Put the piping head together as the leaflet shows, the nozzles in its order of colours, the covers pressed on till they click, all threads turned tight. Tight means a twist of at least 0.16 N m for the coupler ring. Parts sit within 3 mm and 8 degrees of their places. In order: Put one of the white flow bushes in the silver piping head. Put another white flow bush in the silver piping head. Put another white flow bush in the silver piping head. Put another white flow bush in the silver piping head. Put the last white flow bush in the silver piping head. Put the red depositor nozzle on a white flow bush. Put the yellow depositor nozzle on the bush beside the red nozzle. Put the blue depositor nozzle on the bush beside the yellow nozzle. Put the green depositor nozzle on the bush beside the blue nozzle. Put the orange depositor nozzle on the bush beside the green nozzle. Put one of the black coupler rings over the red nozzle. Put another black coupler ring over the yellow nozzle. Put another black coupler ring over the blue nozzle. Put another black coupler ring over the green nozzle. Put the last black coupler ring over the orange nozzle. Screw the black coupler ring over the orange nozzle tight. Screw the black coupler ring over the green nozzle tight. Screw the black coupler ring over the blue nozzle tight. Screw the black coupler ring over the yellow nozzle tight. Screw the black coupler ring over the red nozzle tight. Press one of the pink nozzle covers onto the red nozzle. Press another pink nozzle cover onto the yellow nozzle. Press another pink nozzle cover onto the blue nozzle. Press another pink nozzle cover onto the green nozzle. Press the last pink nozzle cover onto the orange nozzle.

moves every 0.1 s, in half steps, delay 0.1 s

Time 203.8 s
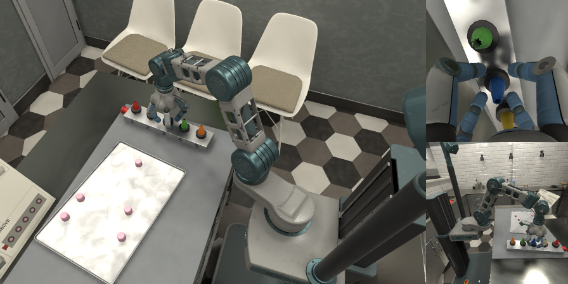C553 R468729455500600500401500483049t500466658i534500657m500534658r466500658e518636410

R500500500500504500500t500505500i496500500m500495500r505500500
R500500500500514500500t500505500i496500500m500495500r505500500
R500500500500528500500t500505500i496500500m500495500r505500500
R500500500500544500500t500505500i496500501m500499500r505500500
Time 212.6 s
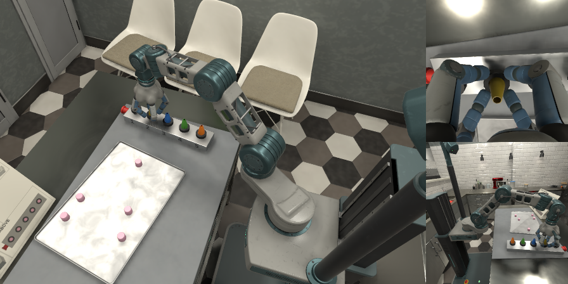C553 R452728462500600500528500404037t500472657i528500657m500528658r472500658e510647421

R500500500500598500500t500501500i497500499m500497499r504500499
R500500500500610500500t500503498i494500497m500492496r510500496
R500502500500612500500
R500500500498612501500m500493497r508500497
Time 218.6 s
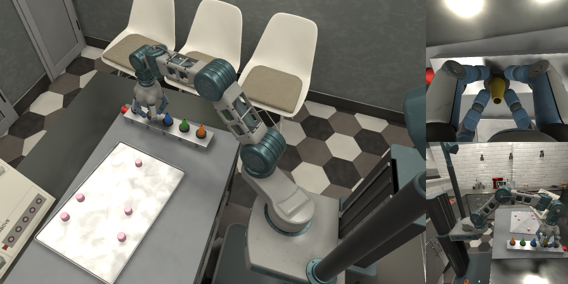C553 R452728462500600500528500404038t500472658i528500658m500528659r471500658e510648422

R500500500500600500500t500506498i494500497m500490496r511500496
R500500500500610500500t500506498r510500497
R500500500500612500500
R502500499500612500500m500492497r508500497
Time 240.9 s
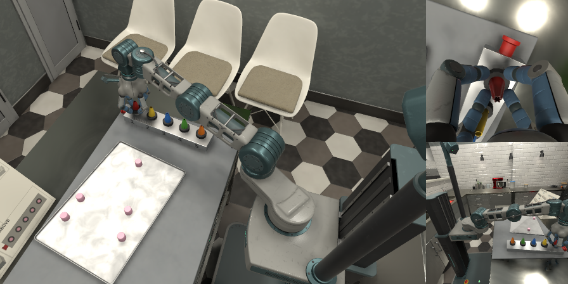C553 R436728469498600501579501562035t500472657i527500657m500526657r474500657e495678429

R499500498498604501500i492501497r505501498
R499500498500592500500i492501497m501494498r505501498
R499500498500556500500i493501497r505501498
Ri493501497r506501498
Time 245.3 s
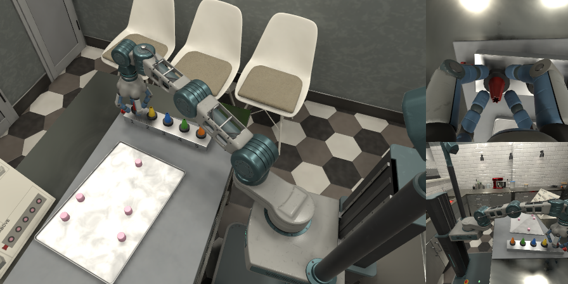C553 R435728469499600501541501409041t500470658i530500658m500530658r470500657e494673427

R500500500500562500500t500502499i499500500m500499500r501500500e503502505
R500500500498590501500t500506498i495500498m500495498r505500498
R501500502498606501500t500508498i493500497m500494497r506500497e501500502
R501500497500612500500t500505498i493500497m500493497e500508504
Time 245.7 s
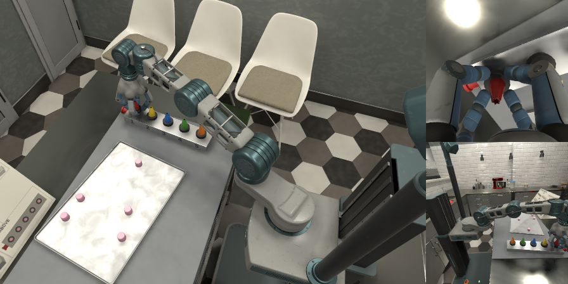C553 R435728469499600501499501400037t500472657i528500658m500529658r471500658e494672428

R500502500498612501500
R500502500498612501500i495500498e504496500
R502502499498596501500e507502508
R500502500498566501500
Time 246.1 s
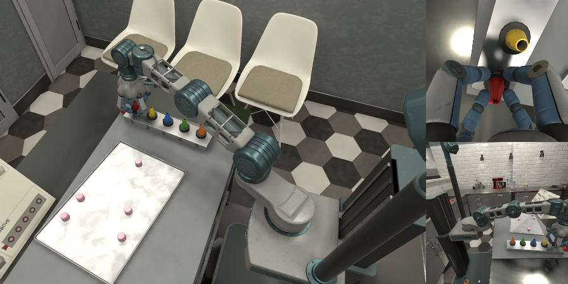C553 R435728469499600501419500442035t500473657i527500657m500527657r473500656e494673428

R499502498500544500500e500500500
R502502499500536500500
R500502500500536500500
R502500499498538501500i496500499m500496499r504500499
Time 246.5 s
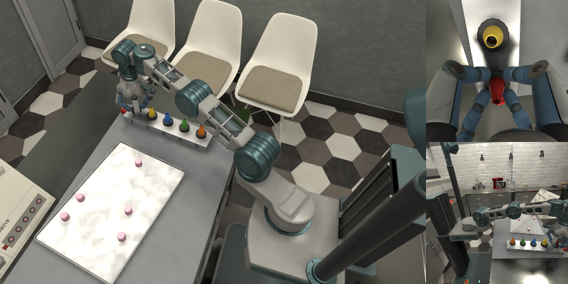C553 R435728469499600501404499473034t500474657i526500657m500527657r473500656e495674429

R500502500498554501500m500495498
R500502500498584501500e497502499
R500502500500604500500e499510505
R500502500498612501500r505500498
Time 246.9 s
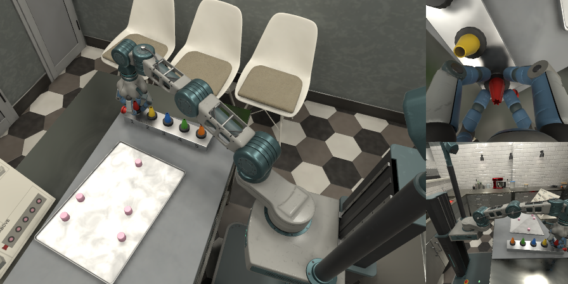C553 R435728469499600501403499524034t500474657i526500657m500527657r473500657e495673428

R500502500498612501500e503498501
R500502500498612501500e507508500
R500502500498608501500
R500502500498604501500
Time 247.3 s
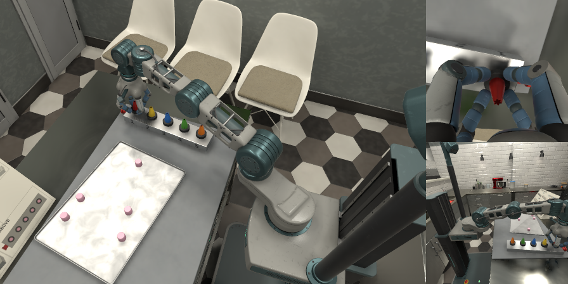C553 R435728469499600501445499583034t500474657i527500657m500527657r473500656e495674428

R500502500498602501500e492496491
R500502500498604501500
R502502499498608501500
R500502500500612500500t500504499i494501498r503501499
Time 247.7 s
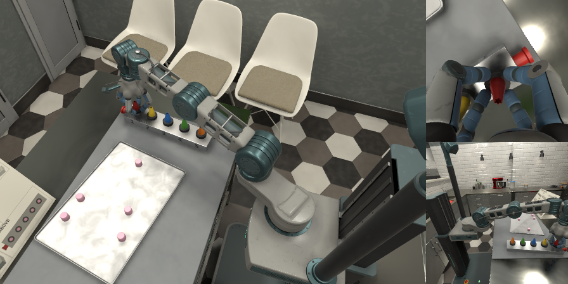C553 R435728469499600500530500595034t500474657i527500657m500527657r474500656e493674426

R500502500500612500500
R502502499500612500500
R502502499500610500500
R502502499498604501500
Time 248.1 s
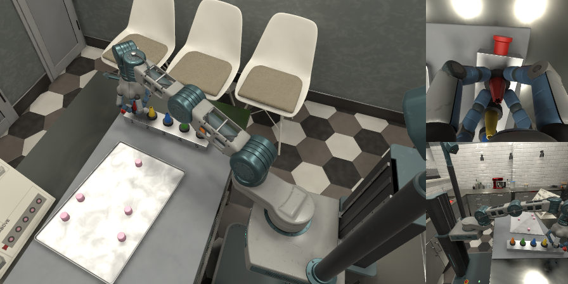C553 R435728469498600501591501541034t500474657i527500657m500527656r474500656e490674423

R502502499498586501500
R500502500499546498500
R502502499499514498500
hold
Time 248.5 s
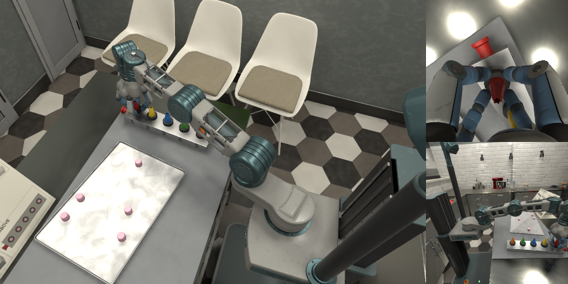C553 R435728469499600501600501491034t500474657i527500657m500527656r473500656e490673422

hold
R502490499500476500500t500503499i497500499m500497500r502500500
R500482500503450501500t500501500i499500500m500499500r501500500
R499484498503420501500t500498500i502500500m500502500r498500500e503486498
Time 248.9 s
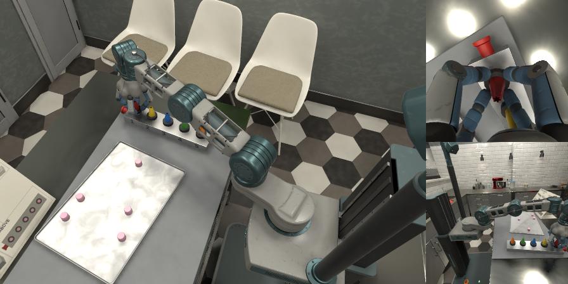C553 R435727469499600501600501502032t500475657i526500657m500525656r474500656e490673423

R499492498502398499500t500491501i509500501m500509501r491500501e502496499
R500500500502388499500t500490501i510500501m500510501r491500501e506500506
R503500501502386499500t500492500i508500500r493500501
R501498502502386499500m500504500r496500500
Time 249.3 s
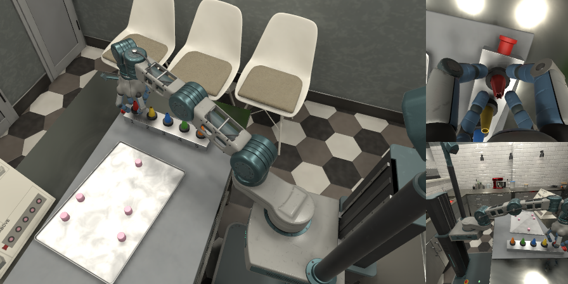C553 R435726469498600502571500570048t500466658i533500658m500533657r467500657e491671423

R500498500502388499500m500502500
R499498498502388499500e515494514
R501498502502388499500m500501500r499500500e505498509
R498500501502386499500e499500503
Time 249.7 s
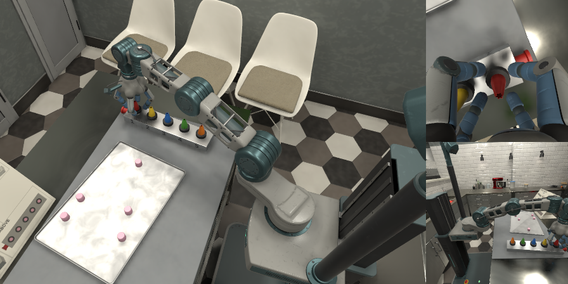C553 R436726469498600501494498600053t500464657i536500657m500536657r464500657e495669426

R500502500503386498500e499494498
R502500499503388498500e501494497
R502498499503388498500e500498500
R500500500503388498500e497500499
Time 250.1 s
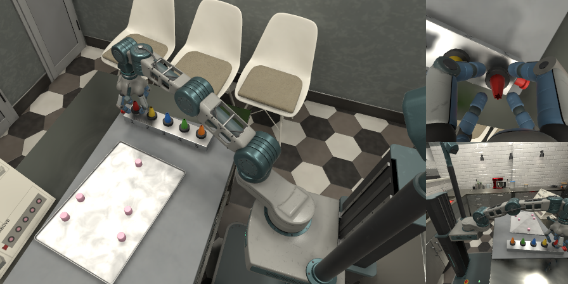C553 R435726469498600502420497560054t500463657i536500657m500536657r464500657e495669426

R500500500502388496500e496502498
R500500500502386496500e495502499
R500500500503386498500
R500500500502388499500e500500500
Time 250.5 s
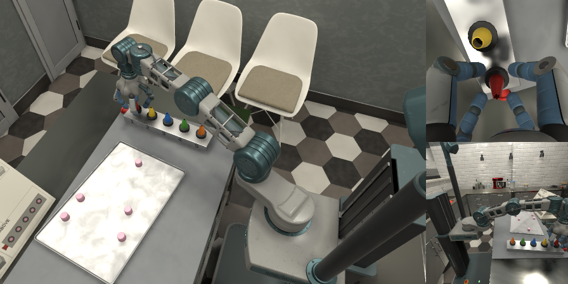C553 R435726469498600501402498479054t500463657i536500657m500536657r464500657e494669426

R500500500503388498500e496500498
R498500497503386498500e498500497
R501500502503388498500e496502500
R501508502501388497500e498508501
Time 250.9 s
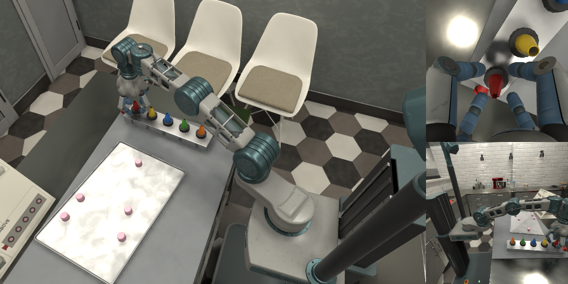C553 R435726469498600501443500418054t500463657i536500657m500536657r464500657e495668426

R497514499501388497500e498512504
R498510501502394499500e500508504
R500504500502406499500t500504500i496500500m500495500r504500500e508522514
R500502500502444499500
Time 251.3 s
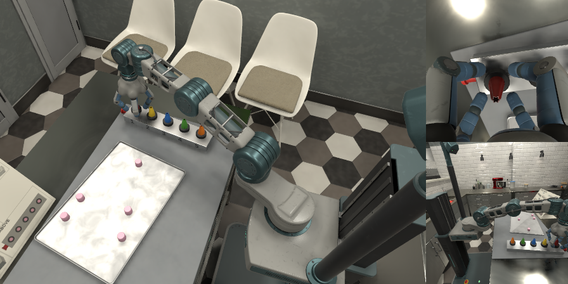C553 R435728469498600501530501405054t500464657i536500657m500536657r464500657e494670427

Rt500504500i496500500e500504500
R499502498500504500500t500504500i496500500m500495500r504500500
R501500497500514500500t500504500i496500500r504500500
R501500502500530500500t500504500i496500500m500495500r504500500e496482489
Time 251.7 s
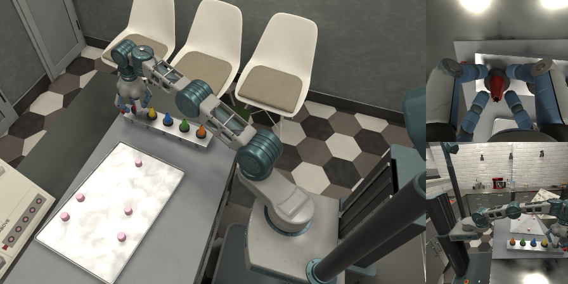C553 R435728469499600501544501410044t500468657i532500657m500531657r468500657e495674428

R501500502500548500500t500504500i496500500m500495500r504500500
R499498498500576500500t500502500i496500500m500500501r499500500e497500490
R500502500498600501500i498500499m500498499r501500499
R500502500498610501500t500505498i493500497m500493497r506500498
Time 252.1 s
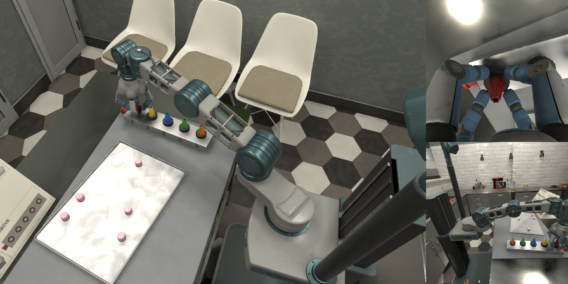C553 R435728469499600501499501400039t500471658i528500658m500529658r470500657e494672427

R498502497498612501500m500491496
R499502498500612500500
R500504500500612500500m500496499r503500499
R500504500500612500500
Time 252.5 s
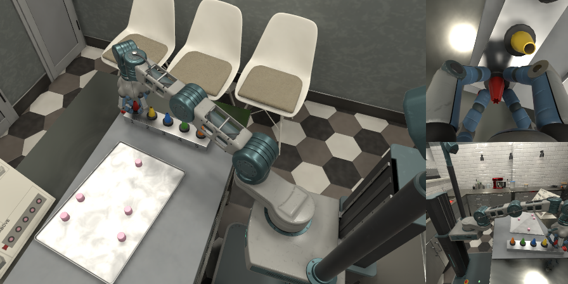C553 R435728469498600501432499427033t500473657i526500656m500526657r474500656e491674424

R502504499498612501500
R502504499498612501500
R500504500497612499500
R500502500497612499500i496499499
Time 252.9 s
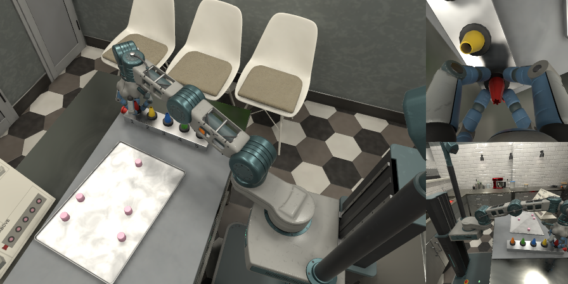C553 R435728469498600502401498514034t500474657i526500656m500526657r474500656e489673422

R500502500497612502500i497499499m501496498r503499499
R500504500498612501500i496499499m501495498r503499499
R500504500498612501500i496499498m501496498r502499499
R500502500498612501500i496499499m501496499r503499499
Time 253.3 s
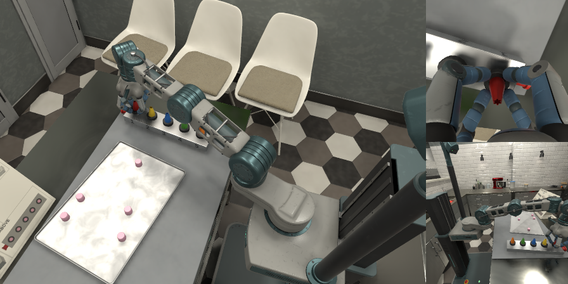C553 R435728469499600502445498583033t500474656i526500656m500526657r474500656e489673422

R500502500497612502500i496499498m501496498r502499499
R500502500497612502500i496499498m501496498r502499499
R500504500498612501500i496499498m501496498r502499499
R500502500498612501500i497499499m501496499r502499500
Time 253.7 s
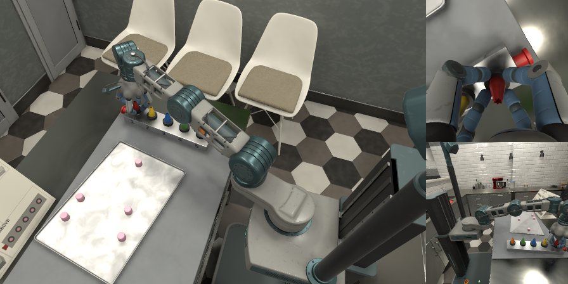C553 R435728469498600501526499597033t500474656i525500656m500526656r474500656e489674422

R500502500498612501500i496499499m501496499r502499500
R500502500498612501500i496499499m501496499r502499500
R500502500498610501500i496499499m501497499r502499499
R500504500497604502500i496499499m501497499r502499499
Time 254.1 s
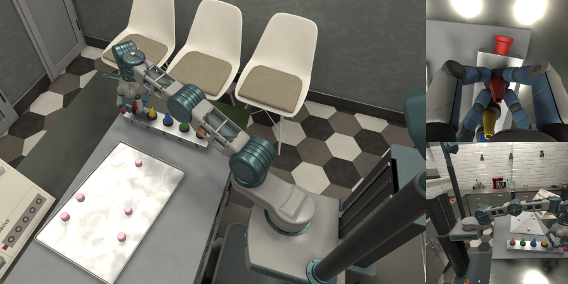C553 R435728469499600502590501544033t500474656i525500656m500526656r475500656e489673422

R500504500498592501500i496499499m501497499r502499499
R500504500497556499500i496499499m501497500r502499500
Ri497499499m501497500r502499500
R500504500500502500500i497499499m501497500r502499500
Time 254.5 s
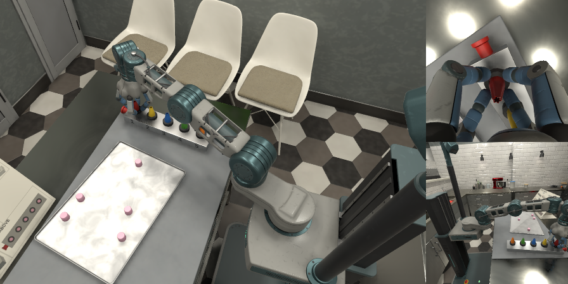C553 R435728469499600501600502491033t500474656i525500656m500526657r474500656e489673422

Rt500503499i497499499m501497499r502499499
Ri497499499m501497499r502498499
R500502500499494498500t500502499i498499499m501498499r501499499
R499492498500478500500t500501500i499500500m500499500r501500500
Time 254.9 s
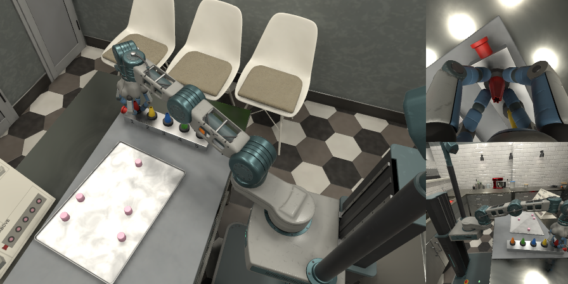C553 R435728469498600501600502491032t500475656i525500656m500526657r474500656e489673422

R499484498501458502500t500498500i501500500m500501500r499500500
R499484498503430501500t500496500i504500500m500504500r496500500
R500494500503406498500t500490501i511500501m500511500r490500501
R501500502502396499500t500491501e505498504
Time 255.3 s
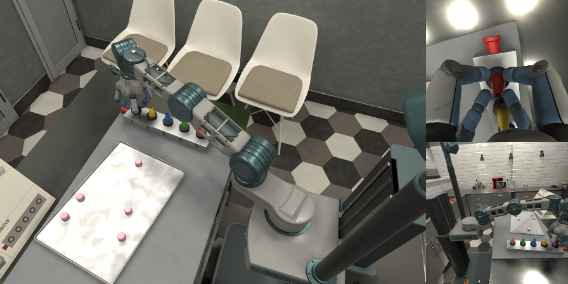C553 R435726469498600502595501531037t500472656i527500656m500528657r472500656e490671422

R501498502502396499500i507500501r493500501
R500500500502396499500e506508510
R500502500502396499500i502500500
R500512500501396497500
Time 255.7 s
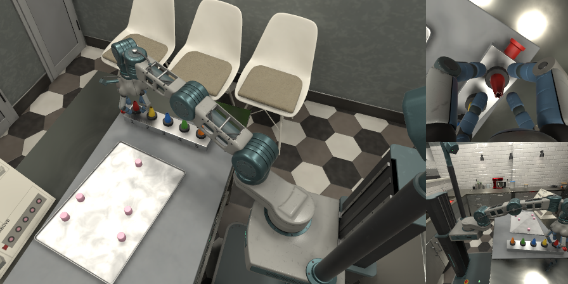C553 R435726469498600502545499589053t500464657i535500657m500536657r464500657e492671423

R500516500501396497500i501500500
R500508500501396497500
R501500502499398498500e507520517
R498500501502404499500
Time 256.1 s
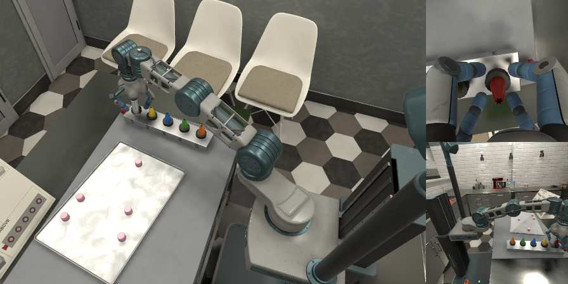C553 R435728469499600501468499595053t500464657i536500657m500536657r464500657e495670427

R500504500502416499500t500505500i496500500m500496500r504500500
R503502501500450500500
Ri496500500m500496500r504500500
R501500497500498500500t500505500i496500500m500496500r504500500
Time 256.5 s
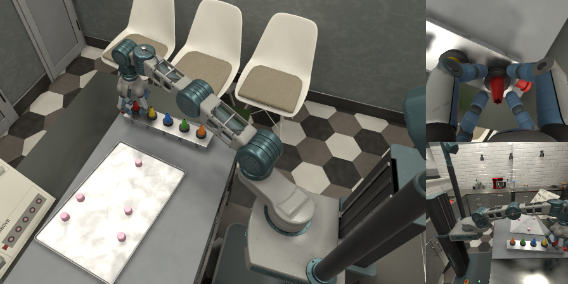C553 R435728469498600501427498568046t500468657i533500657m500533657r467500657e496674429

Ri496500500m500496500r504500500
R501502502t500505500i496500500m500496500r504500500
R499502498500502500500t500505500i496500500m500496500r504500500
R499500498500508500500t500499500i496500500m500496500r504500500
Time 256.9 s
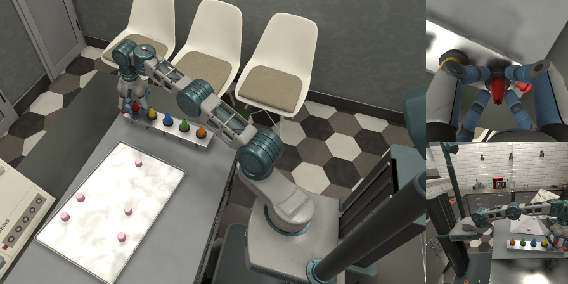C553 R435728469499600501427498568037t500473658i529500657m500529657r471500657e496674430

R500500500500514500500i501500500m500501500r504500500
R498502501498526501500t500502500i499500500m500499500r501500500
R500502500498542501500t500506499i494500498m500494498r505500498e499492494
R499500498500566500500t500507498i493500497m500493497r506500497
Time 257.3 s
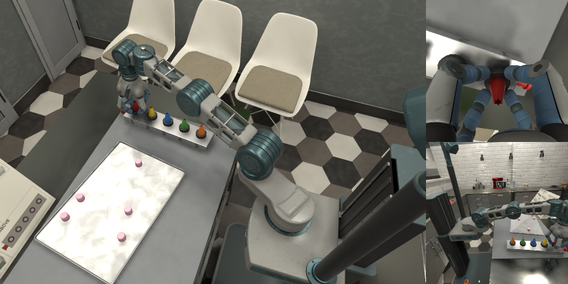C553 R435729469498600501435498576037t500472658i529500657m500529657r473500658e496673429

R498500501498588501500i493500497m500492497r507500497
R498500501498598501500i494500498
R500502500498600501500m500494498
R500502500500600500500i496500499e488488484
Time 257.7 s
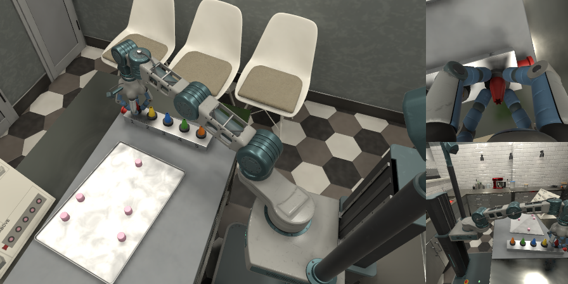C553 R435728469498600501499499600032t500475657i525500656m500526657r474500657e494675427

R500502500500598500500
R500502500500576500500
R500502500500550500500
R500502500500536500500
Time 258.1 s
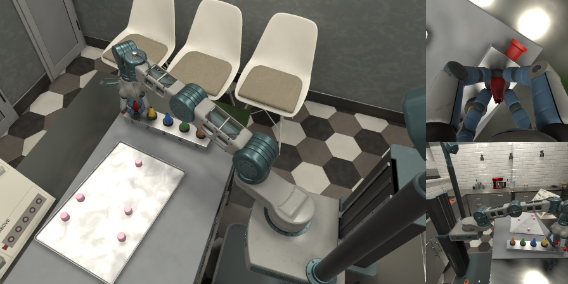C553 R435728469498600501559500581032t500475657i525500657m500526657r475500657e491674424

R500502500500532500500
R500502500500532500500
R501502502500536500500
R500502500500558500500
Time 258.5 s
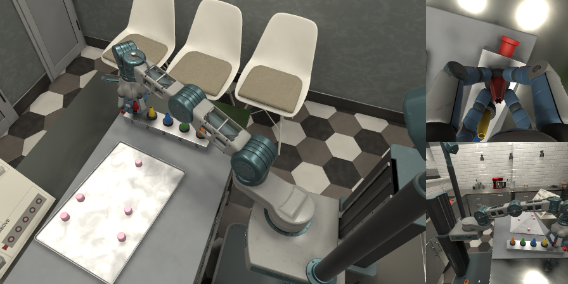C553 R435728469498600501575501566032t500475657i525500657m500526657r475500657e490674423

R500502500498584501500
R500502500498594501500
R500502500498586501500
R502502499498554501500
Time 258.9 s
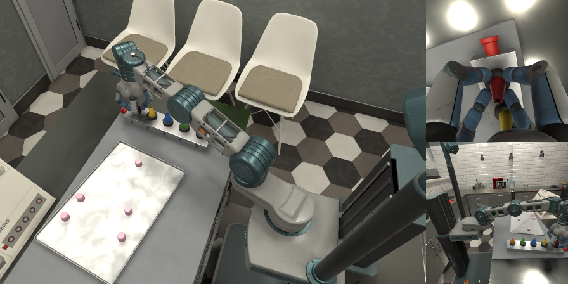C553 R435728469498600501600502508032t500475657i525500657m500526657r475500657e489674422

R500502500499520498500
hold
hold
Rt500505498m499496498
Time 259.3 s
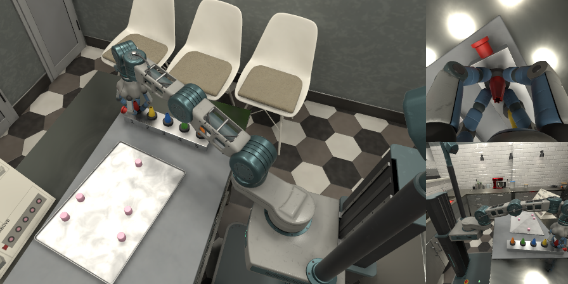C553 R435728469499600501600501491031t500475657i525500657m500525656r475500656e490673422

Rt500504499i497500499m499496499r504500499
R502500499t500501500i499500500m500499500r501500500
R502498499500494500500t500499500i501500500m500501500r499500500
R500506500500456500500t500497500i503500500m500503500r497500500
R500514500499410498500t500495500i505500500m500505500r495500500e494518501
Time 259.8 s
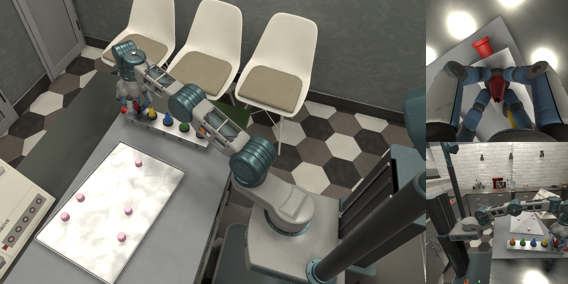C553 R435728469499600501600501497034t500474658i526500657m500526657r474500657e490673422

R500514500501388497500t500489500i511500500m500511500r489500500e496514500
R499510498502388499500t500499500i503500501m500498501r497500501e498508501
R501502502500426500500t500501500i501500501m500497501r499500501
R502500499500472500500t500501500i501500501m500496501r499500501
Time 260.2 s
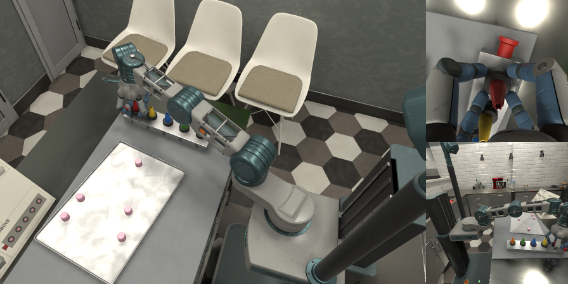C553 R435731469499600501574500567045t500467658i533500657m500531657r467500657e489675423

Rt500498500i502500500m500495500r498500500
R499500498m500494500
Rt500503499i495500498m500496498r505500498
Rt500509497i488500496m500490495r513500496
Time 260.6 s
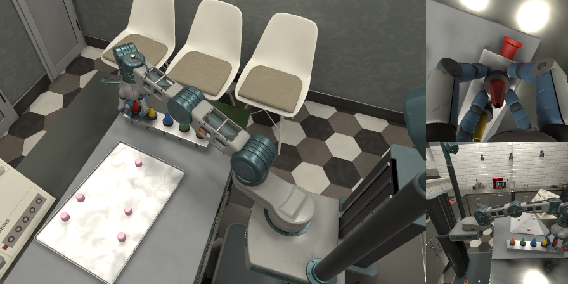C553 R436731469499600501571500571041t500467658i534500658m500527658r466500658e489675423

Rt500512496i482500494m500484493r518500494
Rt500511496i484500494m500483492r516500494
Ri486500495m500482492r513500495
R499498498500502500500m500483492
R499498498500514500500
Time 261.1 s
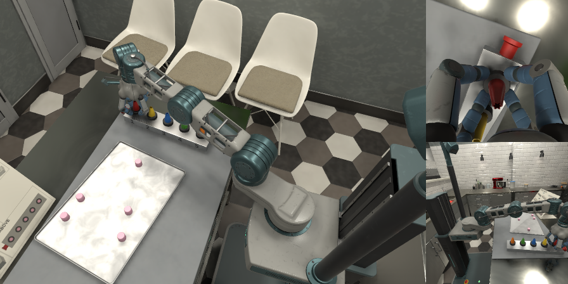C553 R436731469499600501571500571036t500472656i528500656m500526657r473500656e489675423

R499500498500530500500
R499500498500546500500
R499498498500558500500
R499498498498564501500
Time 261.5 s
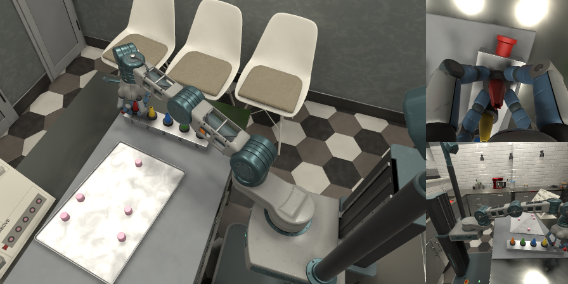C553 R436731469499600501584500555035t500472656i528500656m500526657r473500656e489675422

R499498498498566501500
R499498498500566500500
R499498498500562500500
R498498501500540500500
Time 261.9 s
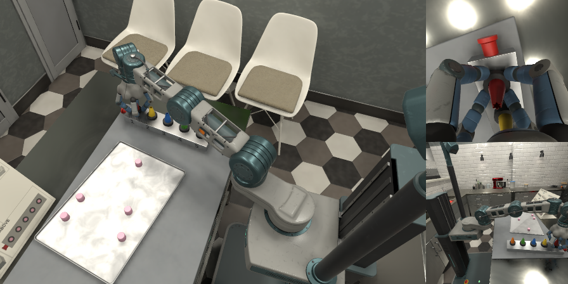C553 R436731469499600501600501509035t500472656i528500656m500526657r473500656e489675422

hold
Rt500509497i487501494r513501494
Ri487501494r513501494
Rt500507498i489501496m500486494r511501496
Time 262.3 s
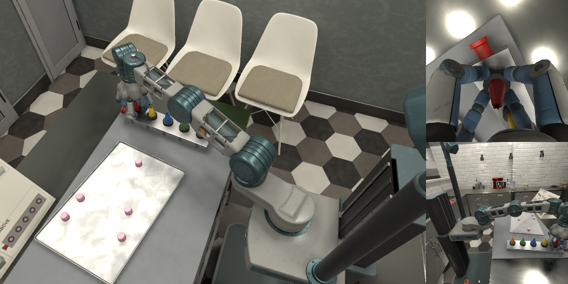C553 R435731469500600501600500492036t500472656i528500656m500526657r473500656e489674422

Rt500503499i496500499m500495498r504500499
R499496498500496500500t500499500i501500500m500501500r499500500
R499496498500458500500t500497500i503500500m500503500r497500500
R500496500500412500500t500495500i505500500m500504500r495500500e498506501
R500498500500388500500t500494500i506500500m500509499r494500500
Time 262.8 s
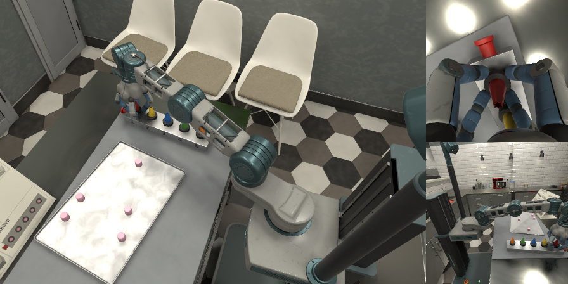C553 R435730469500600501599500514041t500469657i531500657m500529658r471500656e490674423

R500502500500390500500t500503501i498500501m500496500r502500501e498508501
R501502502500428500500t500503501i498500501m500496500r502500501
Rt500504501i497500501m500496501r503500501
R500502500500496500500t500505500i496500500m500501500r504500500
